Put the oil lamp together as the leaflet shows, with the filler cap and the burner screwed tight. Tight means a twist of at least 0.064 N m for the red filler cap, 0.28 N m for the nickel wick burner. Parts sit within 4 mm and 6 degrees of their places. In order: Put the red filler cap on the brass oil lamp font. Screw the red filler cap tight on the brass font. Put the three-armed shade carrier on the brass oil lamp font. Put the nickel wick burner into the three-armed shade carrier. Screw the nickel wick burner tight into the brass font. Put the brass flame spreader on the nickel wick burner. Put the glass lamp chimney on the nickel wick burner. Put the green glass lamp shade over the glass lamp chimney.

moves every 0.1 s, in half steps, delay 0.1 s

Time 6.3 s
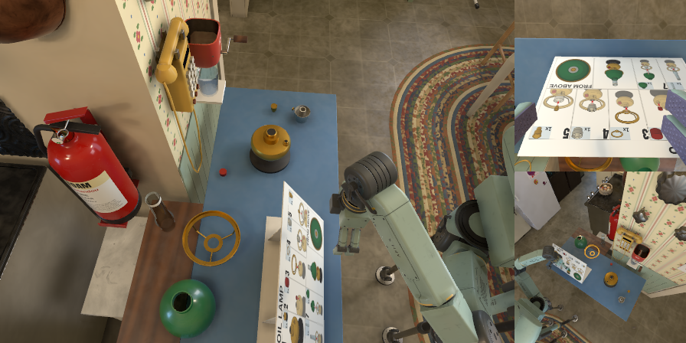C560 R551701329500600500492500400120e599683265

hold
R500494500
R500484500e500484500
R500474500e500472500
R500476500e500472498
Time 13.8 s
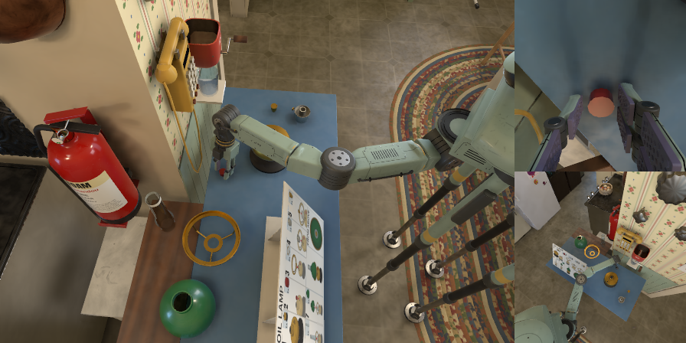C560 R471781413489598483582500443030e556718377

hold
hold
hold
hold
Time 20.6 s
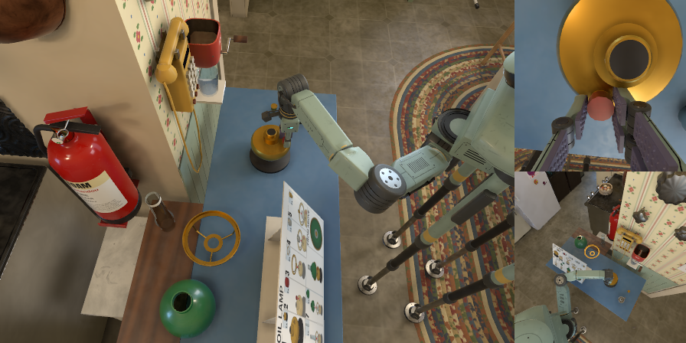C560 R527752426500600500496500600026e575695350

R500500500500546500500
R500500500500588500500
R500500500500608500500
R500500500500614500500
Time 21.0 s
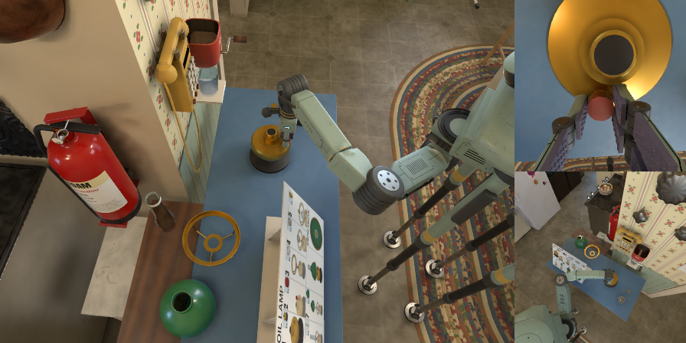C560 R526752426500600500537500593026e574699349

R500500500500614500500
R500500500500602500510
R500500500500522500506
R500500500500438500500
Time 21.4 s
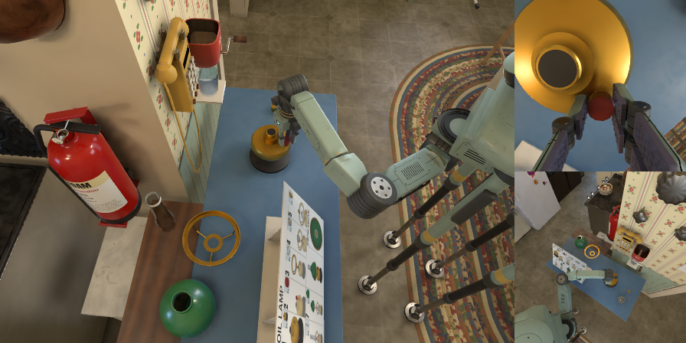C560 R526752426500600500590500544030e572704349

R500500500500394500500
R500500500500384500500
R500500498500384500500
R500500498500398500486e508478501
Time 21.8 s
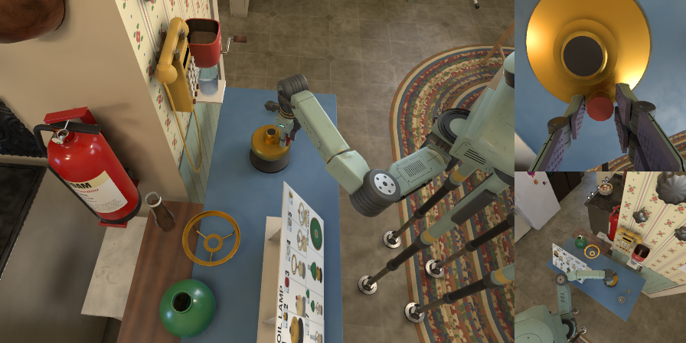C560 R526752426500600500537500593032e575697349

R500500500500476500500
R500500502500562500500
R500500500500606500500
R500500500500616500500
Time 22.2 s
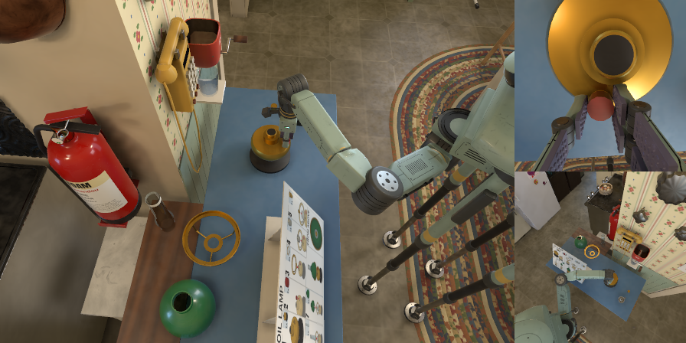C560 R526752426500600500527500596026e574698349

R500500500500616500500
R500500500500600500510
R500500500500522500506
R500500500500438500500
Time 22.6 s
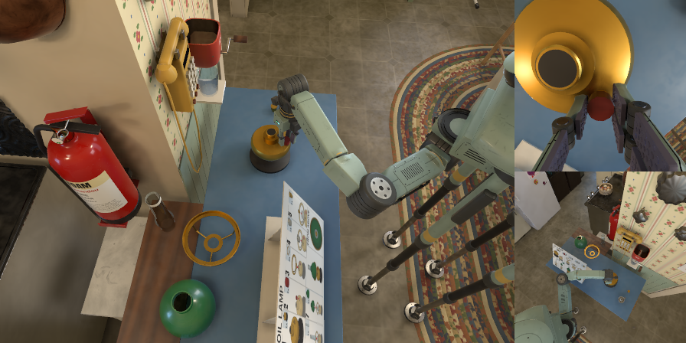C560 R526752426500600500589500545027e572704349

R500500500500394500500
R500500500500386500500
R500500500500386500500
R500500498502400500486
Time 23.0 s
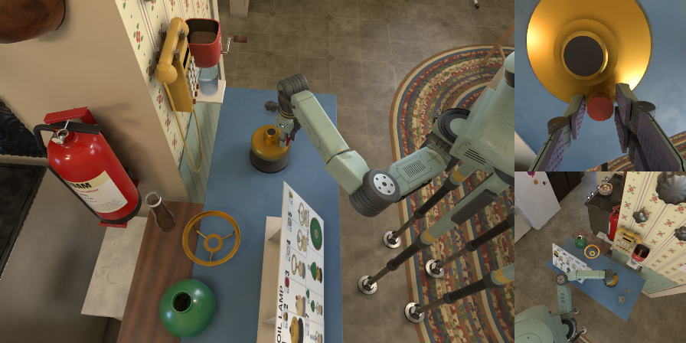C560 R526752426500600500536500593032e574698350

R500500500502476500500
R500500500500560500500
R500500500500606500500
R500500500500614500500
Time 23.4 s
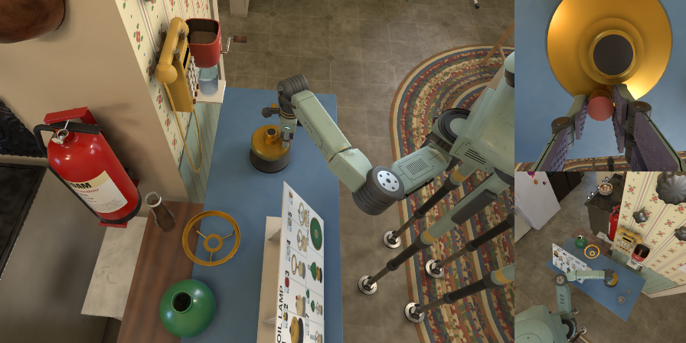C560 R527752426500600500528500596026e574698349

R500500500500616500500
R500500500500600500510
R500500500500522500506
R500500500500436500500
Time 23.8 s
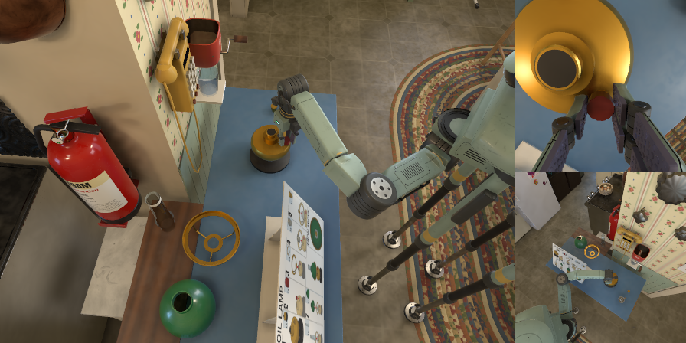C560 R526752426500600500588500547027e572704349

R500500500500394500500e508478499
R500500500500384500500
R500500500500384500500
R500500500500400500486
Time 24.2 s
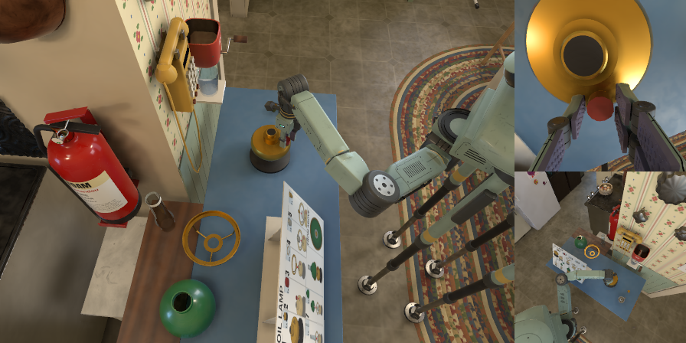C560 R526752426500600500536500593032e574698349

R500500500500478500500
R500500500500562500500
R500500500500608500500
R500500500500614500500
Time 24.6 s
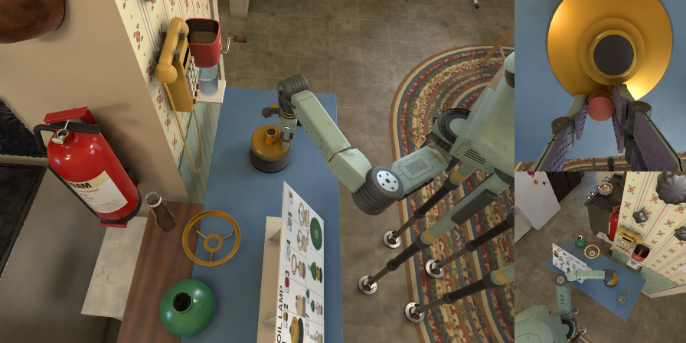C560 R526752426500600500537500593026e574700349

R500500500500614500500
R500500500500600500510
R500500500500524500506
R500500500500438500500
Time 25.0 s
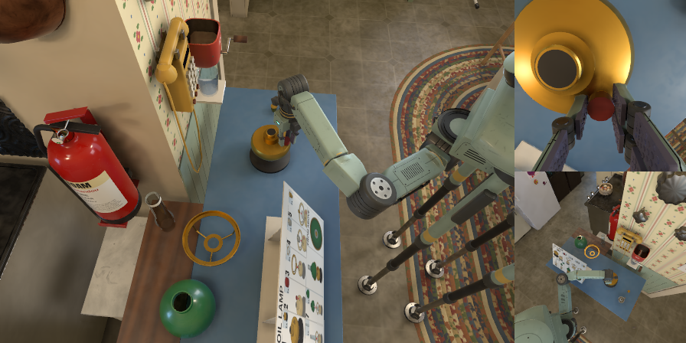C560 R526752426499600500589501545027e572704349

R500500500500394498500
R500500500500384500500
R500498500500386500500
R500500500500402500486e508480501
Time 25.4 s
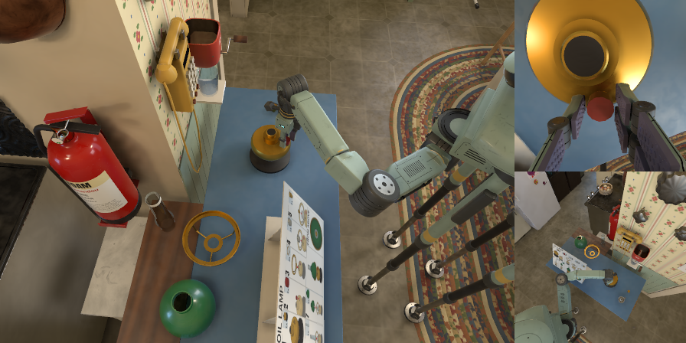C560 R526752426500600500536500593032e574698350

R500500500500478500500
R500500498500562500500
R500500500500606500500
R500500500500612500500
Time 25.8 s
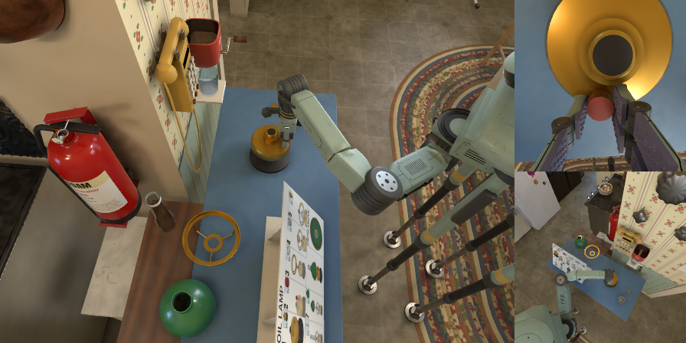C560 R526752426500600500528500596026e574699349

R500500500500616500500
R500500500500608500500
R500500498500568500500
R500500498500528500500
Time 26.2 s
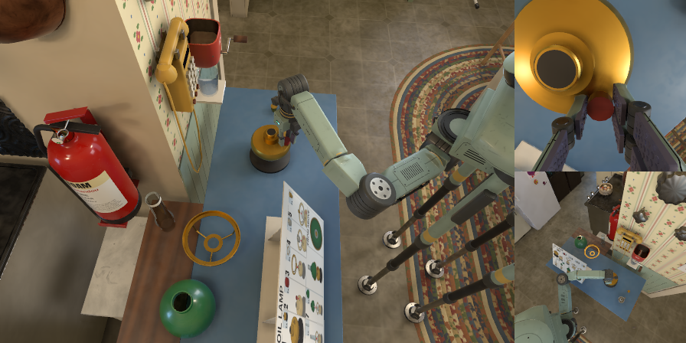C560 R527752426500600500592500540026e572705349

hold
hold
R498500498500452500510
R498500498500406500506
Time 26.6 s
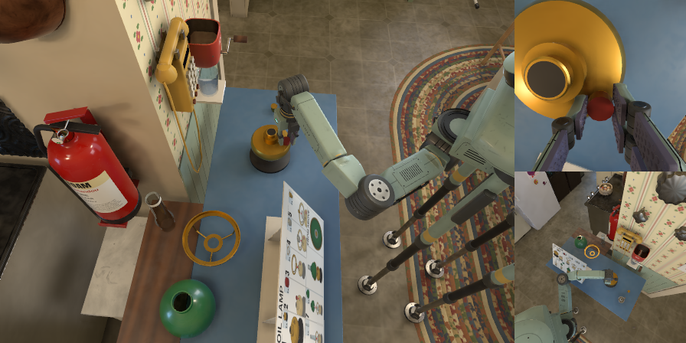C560 R527752426500600500593500538026e572705349

R498500498500386500500
R500500500500384500500
R502498500500384500500
R500500500500402500486
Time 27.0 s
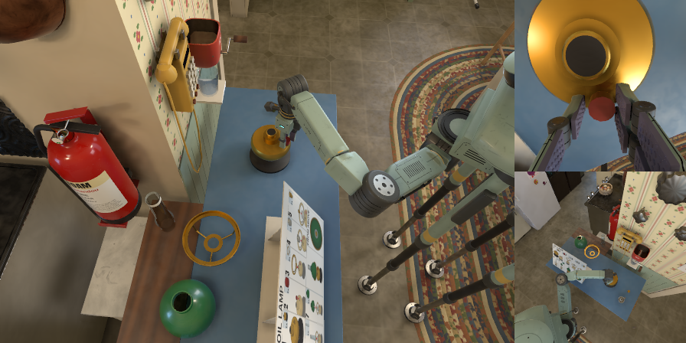C560 R526752426500600500545500589032e574700349

R500500500500480500500
R500500500500562500500
R500500500500606500500
R500500500500614500500
